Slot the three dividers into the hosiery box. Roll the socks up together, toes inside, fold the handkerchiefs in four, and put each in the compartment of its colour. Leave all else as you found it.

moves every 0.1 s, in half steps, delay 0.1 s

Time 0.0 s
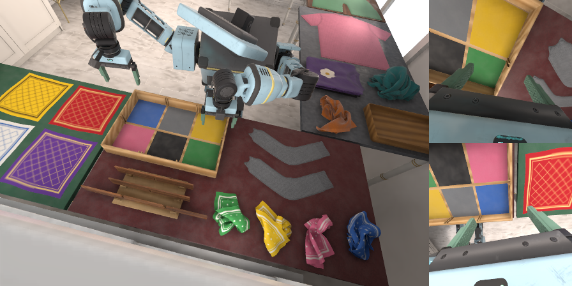C559 R420643401500600501400500507110e411601476 L516661369499600500600501492110e590619387

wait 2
R500502500 L500502500
Re497494501 Le500496500
Re496490500 Le502492501
Re496486500 Le502490501
Re496486500 Le503490499
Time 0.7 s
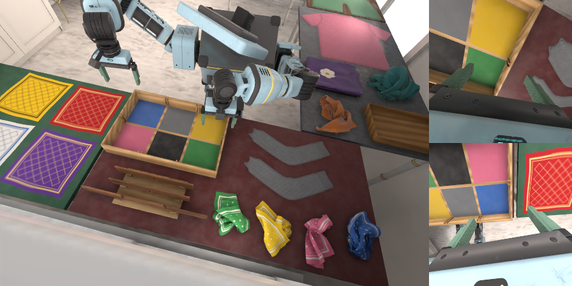C559 R420643401500600501400500507110e410600476 L516661369499600500600501492110e591618387

Re494482500 Le502486501
R500502500e494480500 L500502500e502484501
Re493480502 Le503484499
R498502499e491478501 Le503484499
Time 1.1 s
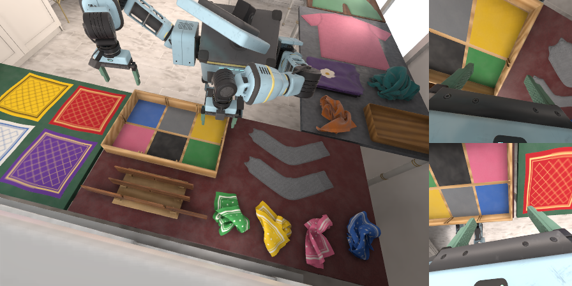C559 R420644401500600501400500507110e409596477 L516661369499600500600501492110e591615387

Re492476499 Le502482501
Re492476499 L500502500e502480501
Re492476499 Le502480501
Re492474499 Le500480500
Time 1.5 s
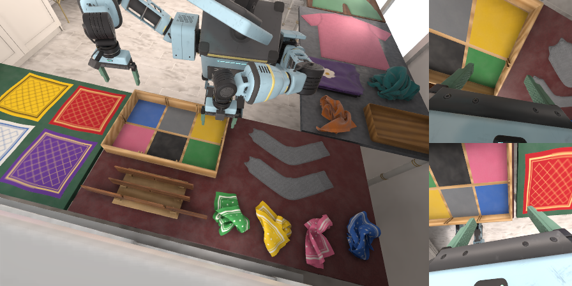C559 R420644401500600501400500507110e407591477 L516661369499600500600501492110e591611387

Re493472497 Le500480500
Re493472497 Le500478500
R498502499e493474497 Le499478502
Re493474495 Le499480502
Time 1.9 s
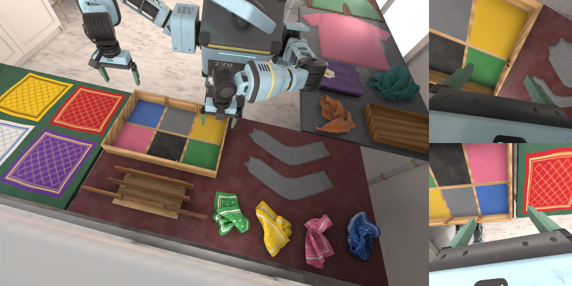C559 R420644401500600501400500507110e406585476 L516661369499600500600501492110e591606387

Re493474495 Le499480502
Re493472495 Le499480502
Re494470493 Le499478504
Re494470493 Le496476505
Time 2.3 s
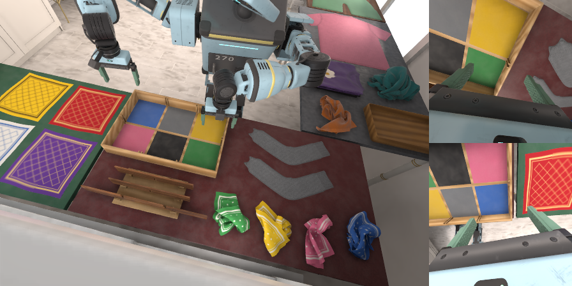C559 R420644401500600501400500507110e404579476 L516661369499600500600501492110e591602388

Re494468493 Le496476505
R500500500e495466492 Le495474507
Re497470492 L502500501e495478507
Re498476493 Le497484507
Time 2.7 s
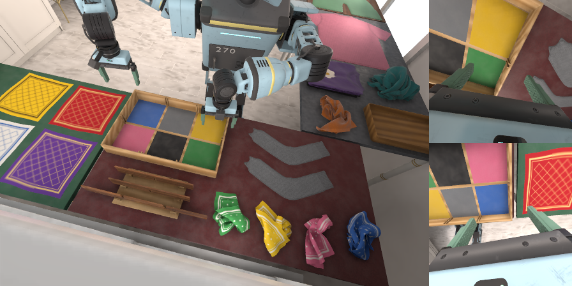C559 R420644401500600501400500507110e403572474 L516661369499600500600501492110e590596389

Re498482495 Le496486505
Re500484496 Le495486507
R500496500e500486496 Le496490505
Re501488498 L500496500
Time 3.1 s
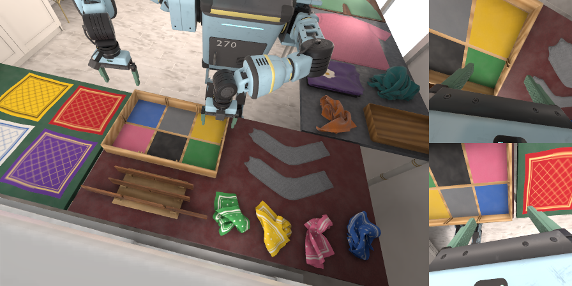C559 R420644402501600501400500507110e403567473 L516661369499600500600501492110e589593390

hold
hold
hold
hold
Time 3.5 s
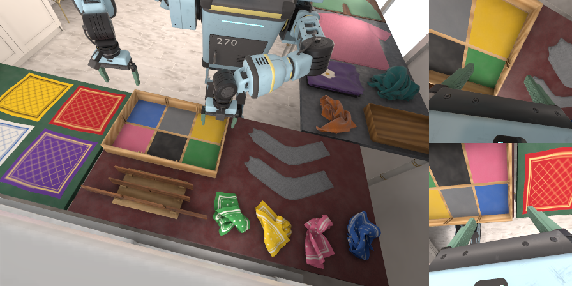C559 R420644402501600501400500507110e403566472 L517661369499600500600501492110e589592391

L500498500
hold
hold
B507503497
B519508492
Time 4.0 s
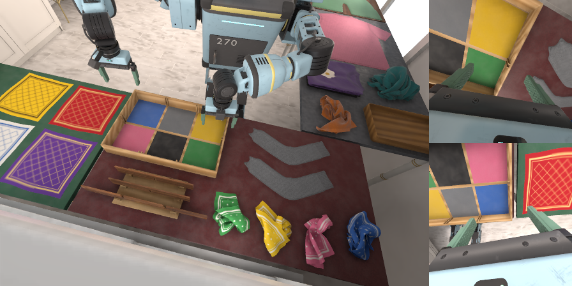C559 R420644402501600501400501507110e403566472 L516661369499600500600501492110e589592391

B532513486
B543517482
B551520478
B555521476
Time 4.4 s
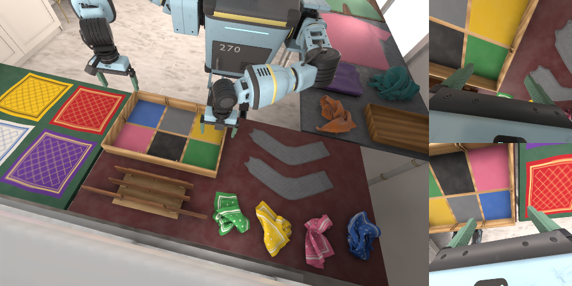C559 R421643392501600500401501511110e406566465 L516661354499600500599501488110e590592376

B556521475
B553521477
B547519480
B538515483
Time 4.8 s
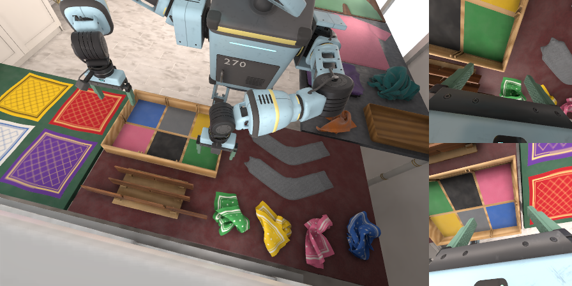C559 R422644375501600501402501519110e412566450 L513661331499600501598501481110e588592348

B527510488
B514505493
hold
hold
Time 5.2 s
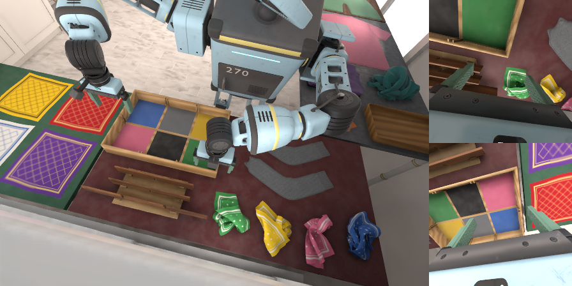C559 R421644368501600501402500522110e414566442 L511661321499600501597501478110e587592333

hold
hold
hold
hold
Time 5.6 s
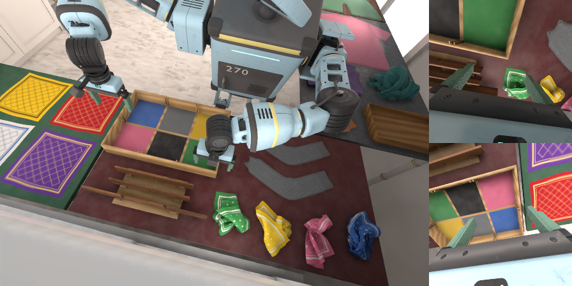C559 R421643370501600501402500522110e414566442 L511661323499600500597501478110e587592334

hold
hold
L523496500
L549490502
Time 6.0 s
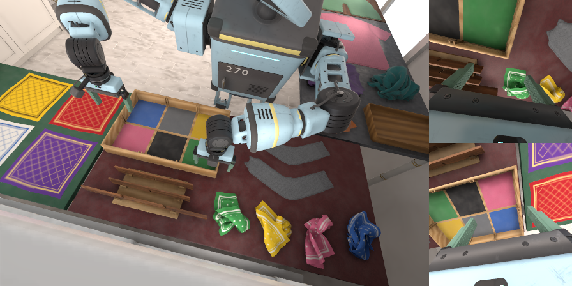C559 R421644369501600501402501522110e414566442 L513661323499600500597501478110e589592333

L577482502
L597478503
L606476502
L606476502e604476502
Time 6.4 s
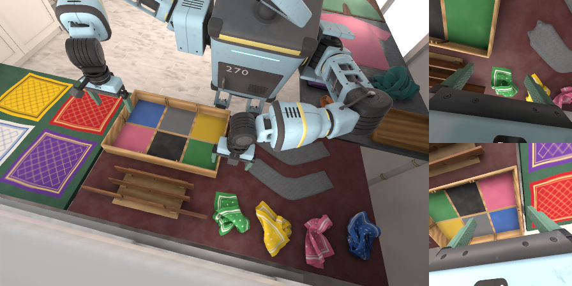C559 R421643369501600500402501522110e414566442 L530657323499600500597501478110e603588331

L606478502e603474510
L608476503
L607476505
L608476503
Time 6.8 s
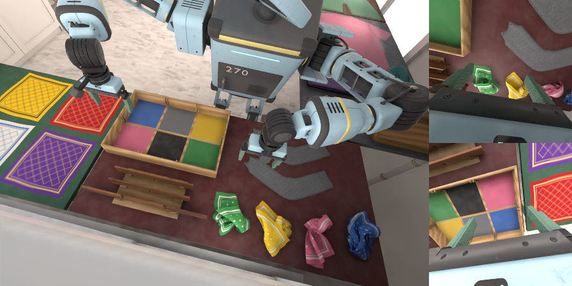C559 R421643369501600500402501522110e414566442 L553652324499600500597501478110e626584333

L608478503
L608476503e598498542
L608476503501498498500e594498551
L608476503e592504557
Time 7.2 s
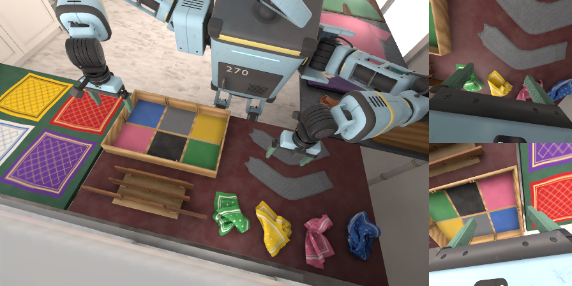C559 R421643369501600500402501522110e414566442 L577647325499600500597501478110e649583341

L606478504501500498500e586512561
L606478504e582516566
L607478505e574520569
L607474505501500498500
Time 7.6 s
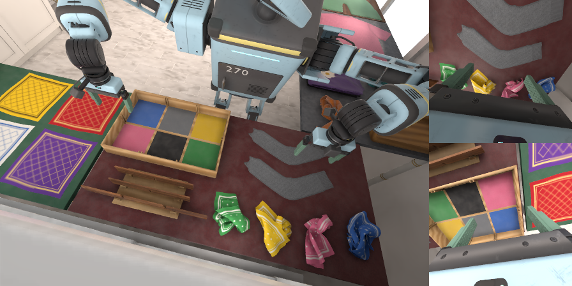C559 R421644369501600501402501522110e414566442 L600642326499600500598501478110e669586354

L607478505
L602478503
L583482502501498498500
L559486501
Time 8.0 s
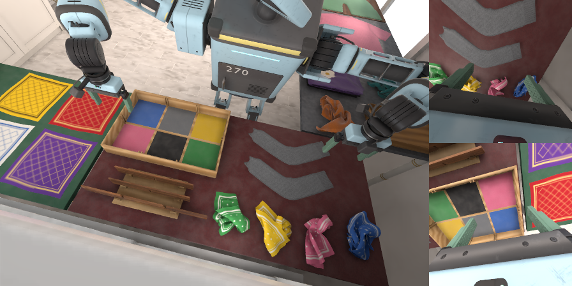C559 R421643369501600500402501522110e414566442 L622637326499600500598501478110e683592370

L530492501
hold
L501500498
hold
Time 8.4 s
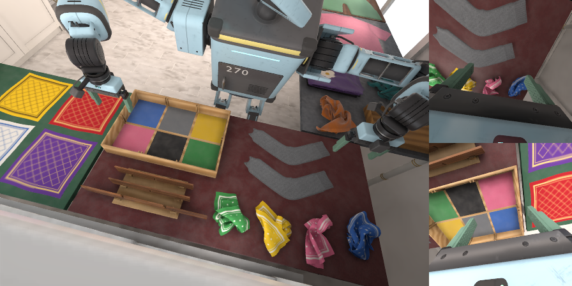C559 R421643369501600501402501522110e414566442 L628636327500600500598500478110e686595376

hold
R498500499500502500500
R494500500498504499500
R490502498496508499500
R484502498494514498500
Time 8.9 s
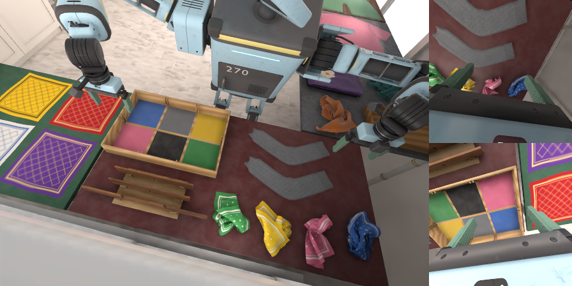C559 R421643369501600500403501523110e414566443 L628636326500600500598500478110e686595375

R477504498491520495500e490524520
R472504496490524494500e486532525
R469508497490528494500e486536525
R468510494488532491500e486540525
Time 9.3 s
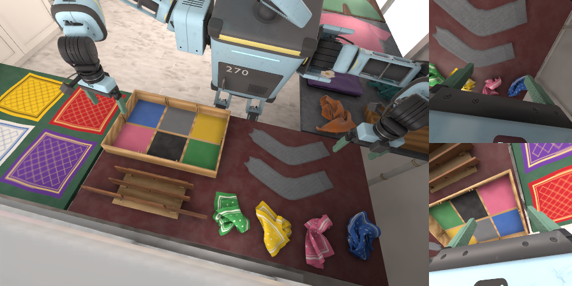C559 R415644368504600493408507539110e411573448 L628635327500600500598500478110e686595375

R466516493487534489500e486548525
R465520491487538489500e487554523
R466528487488540487500e487560518
R469530480487540482500e487566512
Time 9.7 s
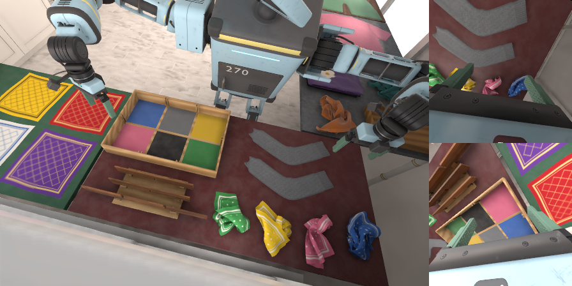C559 R409648367509598483421517558110e409581452 L628636327500600500598500478110e686595375

R475536475488542480500e487574506
R482542469489542479500e490576498
R491544458490542477500e492578488
R500548449492540476500e495580474 Le499496502
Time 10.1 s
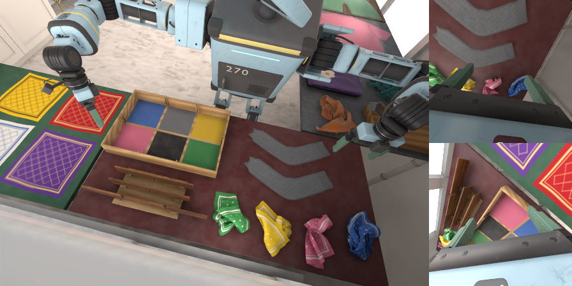C559 R404655361516594471446533577110e406597453 L628636326500600500598500478110e686595375

R511546438493538474500e498578465
R522546427495534474500e502576449
R533548419497532473500e506570440
R546534408497530475500e509558431
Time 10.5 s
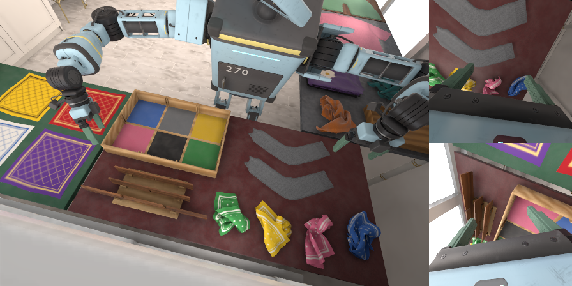C559 R406666348524589461477544587110e406615445 L628636327500600500598500478110e686594376

R558528400500526478500e514552418
R566518395502522479500e519542411
R576508390501520481500e524530404
R582498392501518485500e528516404
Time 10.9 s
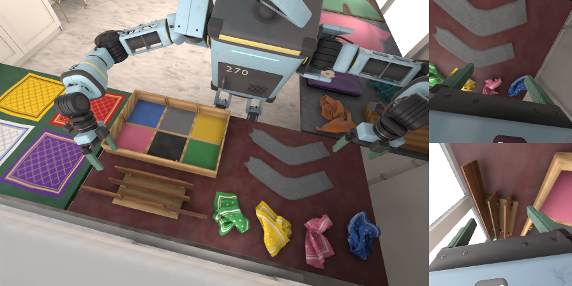C559 R419672326531584456503546589110e409626427 L628636327500600500598500478110e686595376

R584498404508512490500e534504401
R578506425517506494500e537492403
R568514447523502500500e538480407
R558512460526500506500e539472414
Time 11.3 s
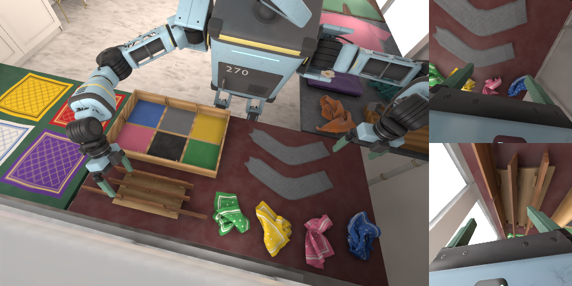C559 R436672305534585459515538591110e416628406 L628636327500600500598500479110e686594376

R548508471527498508500e540466423
R536500478525500512500e539460431
R526494482524502516500e540462440
R518486486521504517500e537458448
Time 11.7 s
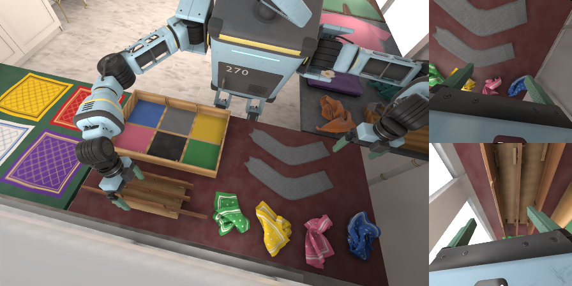C559 R447674298528593477513521597110e425620388 L628636326500600500598500478110e686594376

R511480487519504518500e537454454
R502474488514504518500e535456460
R499468487513506518500e534458466
R495468490511508517500e530462471
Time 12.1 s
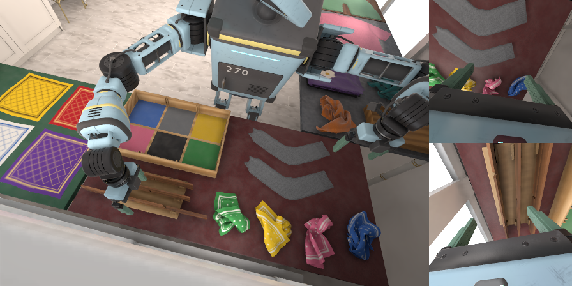C559 R449669295514598489514509599110e433611378 L628636326500600500598500478110e686594376

R494470493509506514500e528466478
R494476498506506511500e519472484
R495484502507506509500e514480491
R496494505507504505500e511488494
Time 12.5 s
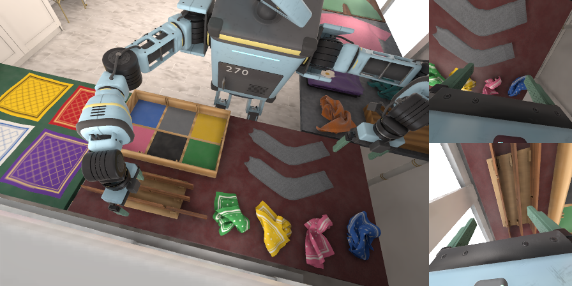C559 R448663294503600496519504598110e439603373 L628636326500600500598500478110e686594376

R498496506506504502500
R498498506
hold
hold
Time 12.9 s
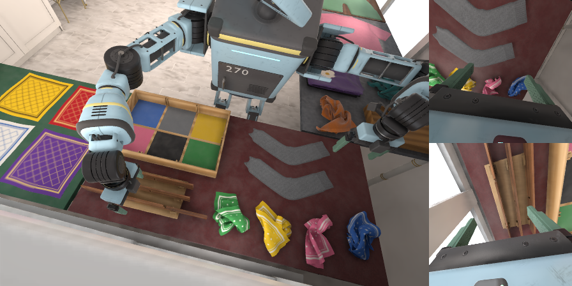C559 R447662295500600500522500598110e441602372 L628636327500600500598500478110e686594376

R500500500
hold
hold
R502510501500500500484
R504522500500500500460
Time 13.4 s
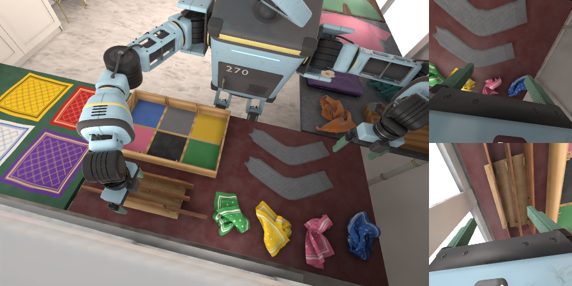C559 R447662295500600500522500598110e441602372 L628636327500600500598500478110e686594376

R505536498500498500460
R508544497502498501460
R508550497502498501460
R507550498500498500466
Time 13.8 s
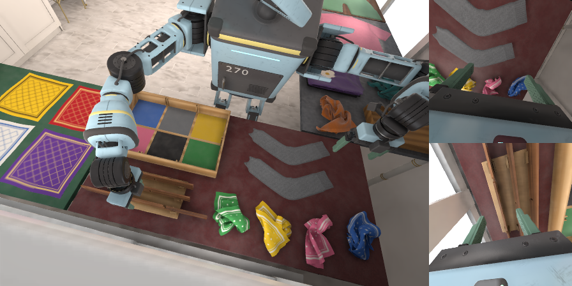C559 R449672294500600500520500598052e443607371 L628636327500600500598500478110e686594376

R504548500e506518496
R503548499500500500493e510518495
R500548500
R500548500
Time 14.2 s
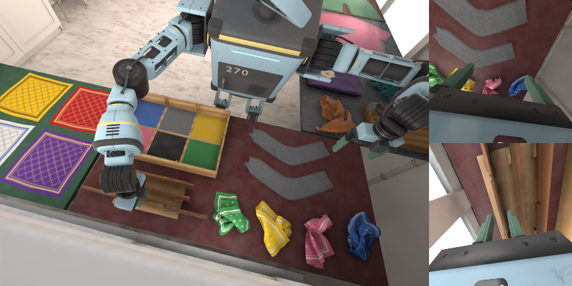C559 R449681294500600500520500598030e444610370 L628636327500600500598500478110e686595375

R499540502
R500526500
R500514500
R500504500500500500497
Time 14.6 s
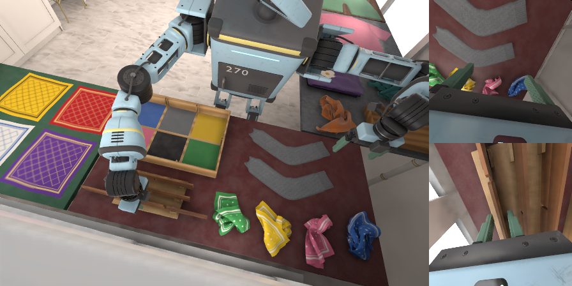C559 R449688294500600501520499598030e446615369 L628636327500600500598500478110e686594376

R500500500500500500497
R500500500
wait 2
R500500500500500500473
hold
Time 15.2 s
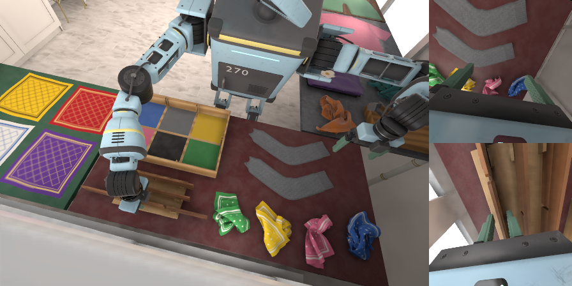C559 R449689294500600501520500598020e446616369 L628636327500600500598500478110e686594376

hold
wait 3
R500496500
R500490500
R500482500
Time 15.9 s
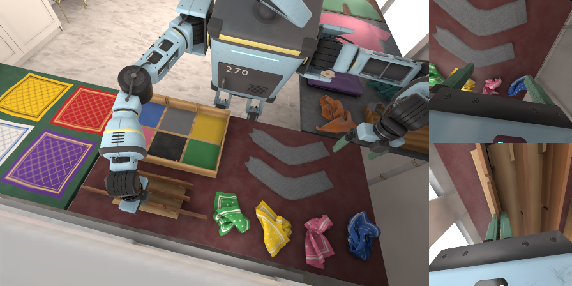C559 R449688294500600501520499598005e446615369 L628636326500600500598500478110e686594376

R500476500
R500474500
R500476500
R500482500
